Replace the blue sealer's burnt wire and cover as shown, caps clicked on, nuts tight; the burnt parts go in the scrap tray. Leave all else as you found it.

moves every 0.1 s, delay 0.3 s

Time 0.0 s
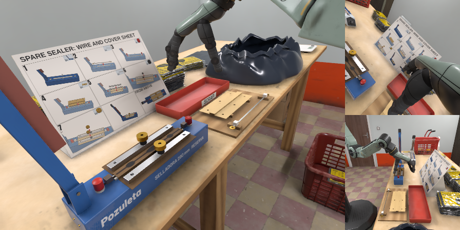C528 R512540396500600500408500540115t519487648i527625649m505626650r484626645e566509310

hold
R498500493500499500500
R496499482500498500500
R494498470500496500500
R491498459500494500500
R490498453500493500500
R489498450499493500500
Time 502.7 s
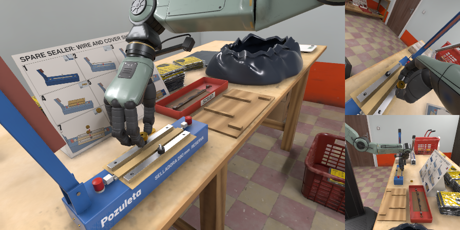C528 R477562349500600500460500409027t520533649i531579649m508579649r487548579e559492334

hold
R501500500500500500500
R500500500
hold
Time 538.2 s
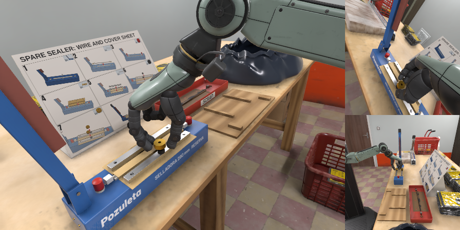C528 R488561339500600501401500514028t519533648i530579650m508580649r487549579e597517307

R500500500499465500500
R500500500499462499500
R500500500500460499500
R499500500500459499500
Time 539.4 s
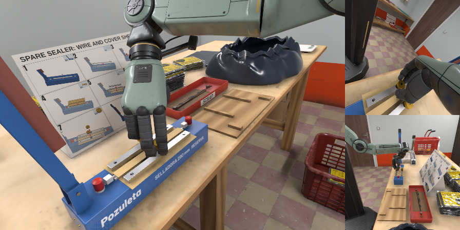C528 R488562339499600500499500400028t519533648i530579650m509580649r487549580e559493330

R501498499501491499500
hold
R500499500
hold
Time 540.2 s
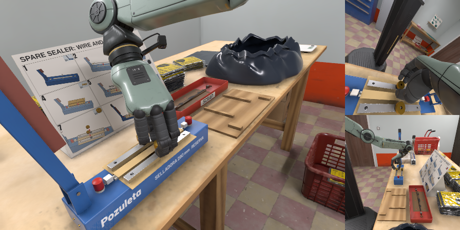C528 R488561339500600500544500410028t519533648i530579650m509580649r487549580e545479331

R500500500500502500500t500503500i500495500m500496500
R500500500500503500500t500499500m500496500
R500500500500503500500i500501500m500495500
R500500500500511500500t501502500i500498500m499500500
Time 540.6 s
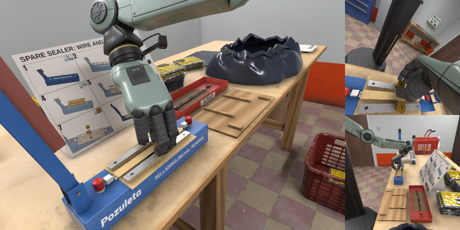C528 R488561339500600500542500409021t519536648i530576650m509576649r487549580e545479331

R500500501500524500500t501509498i499495498m499497498r500500498
R501501501500532500500t502514496i499492497m499495497r500500496
R502501500500536501500t502515496i499491497m500493497
R501500500500538501500r500500496
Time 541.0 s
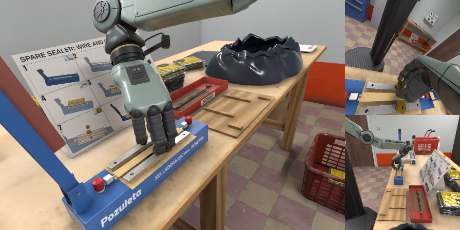C528 R488561339500600500534500406020t519535649i531575650m508573650r487549580e548482331

R501500500500540500500r500500497
R501500500499541500500r500500497
R502500500499542501500r500501497
R502500499500542501500
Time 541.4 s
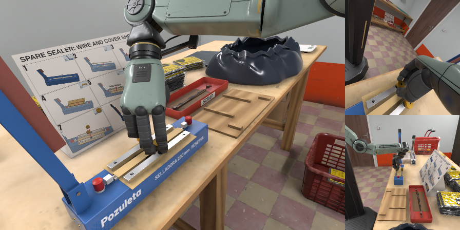C528 R488561339500600501482501402017t518537648i531573650m508573649r487549575e563497329

R501500499501540501500r500501497
R501501499500539501500
R501500499500537501500t504514496r500501497
R501500499500534500500
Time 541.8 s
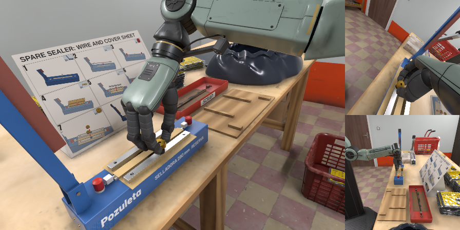C528 R488561340501600500427500432016t518538648i531573650m508573649r487549571e580509321

R500500499501532500500
R500500498501531500500
R500500498501530501500
R500500499501530501500
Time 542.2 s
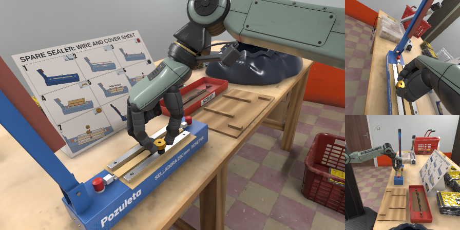C528 R488561340500600499402500481016t518538648i531573650m508573649r487551568e592515312

R500500499500530500500
R500500499500529500500
R499500499501529500500
R499500499501530500500
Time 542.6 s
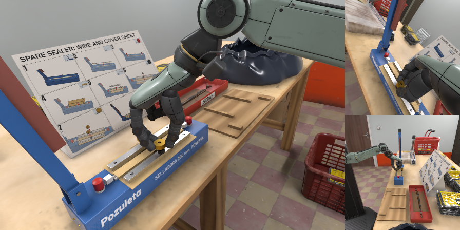C528 R488561340500600500404500527016t519537648i531573650m508572649r487551568e598517306

R499500499501531500500
R499500499500532499500
R499500499500534499500
R499500499501536500500
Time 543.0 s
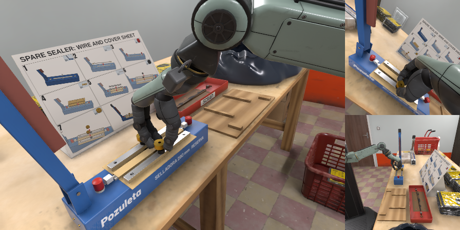C528 R488561339500600500425500566016t519537648i531573650m508572649r487551568e597517303

R499500499501537500500
R498500499500537499500
R498500500500532499500
R499500500500518499500
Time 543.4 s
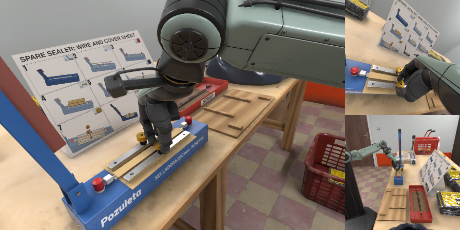C528 R488562339499600500467500594016t519537648i531573650m508572649r487551568e588515302

R499500500500506499500
hold
hold
R499500500500499500500t503510497i498494498m500496498r500501500
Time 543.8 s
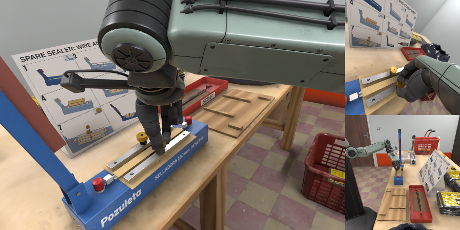C528 R488562339499600500510500599016t518537648i531573650m508572649r487551568e576510301

R499500500500496500500t501503500i499498500m500499500r500501500
R499500500500484500500t500499500i500501500m500501500r500499500
R499500500500471500500r500499500
R500501500500465500500t500499500i501501500m500501500
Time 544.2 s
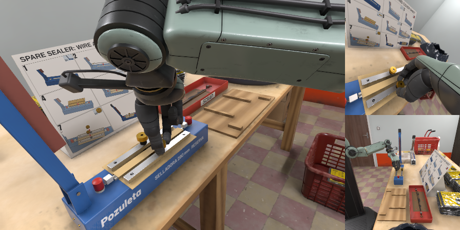C528 R488562339500600500511500599017t518537648i531573650m508572649r487551568e575510301

R501501500500464500500i500501500m500501500
R501500500500464500500t500497500i500503500m500504500
R500500500500466501500
R500500500500468501500i500502500m500503500
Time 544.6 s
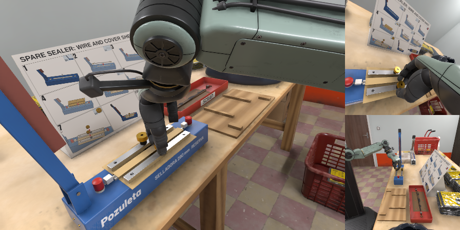C528 R488562339500600500474500597020t518535648i531574650m508574649r487550568e585514302

R500500500500469501500t501500500i500502500m500502500r500499505
R501500500500470501500r500499506
R501500501499471501500m500501500r500500508
R500501501499471500500r500499507
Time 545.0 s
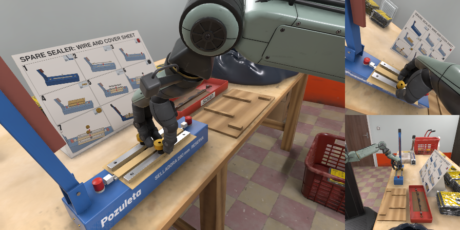C528 R488562339501600500429500571026t518533648i531577650m508578649r487550568e595517303

R500501500500470500500
R500500500500470500500
R500500501499470500500i499501500r500500501
R500500501499470500500r500500501
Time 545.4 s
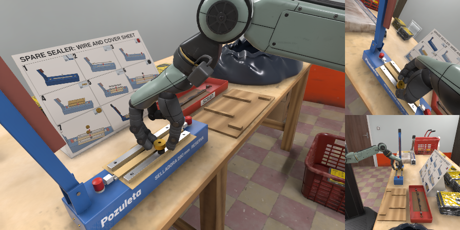C528 R488561339500600500405500532027t519533648i531579650m508579649r487549577e598517305

R500500500499469500500
R500500500499467500500
R500500500499464499500
R500500500500462499500
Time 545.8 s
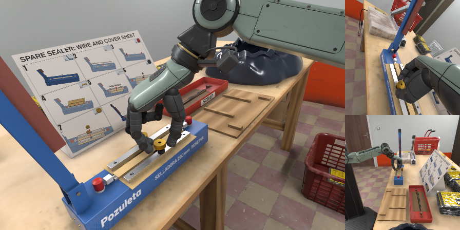C528 R488562339500600501401500487027t519533648i531579650m508579649r487548579e594516310

R500500500500460499500
R500500500499459499500
R500499500499459499500
R500499500500459499500
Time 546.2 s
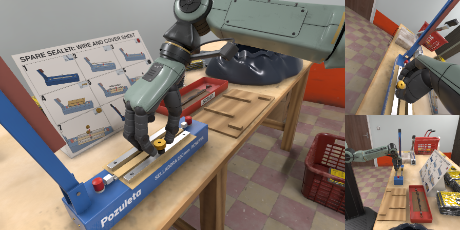C528 R488562339499600501422500437027t519533648i530580650m508579649r487548580e583511319

R500499500500460499500
R500499500500461498500
R500499499500463498500
R501498499501466499500
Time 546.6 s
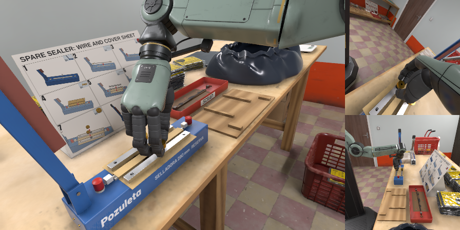C528 R488562339499600500474500404027t519533648i530580650m508579649r487548580e566500328

R501498499501470499500
R501498499500482499500
hold
hold
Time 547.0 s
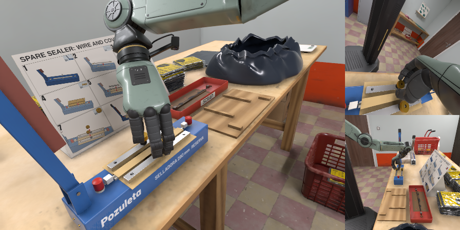C528 R488562339499600500529500404027t519533648i530580650m508579649r487548580e550485331

hold
R500500501t500503500i500496500m500497500
R500500501501502500500t500505500i500495500m500496500
R501500501i500495500m500496500
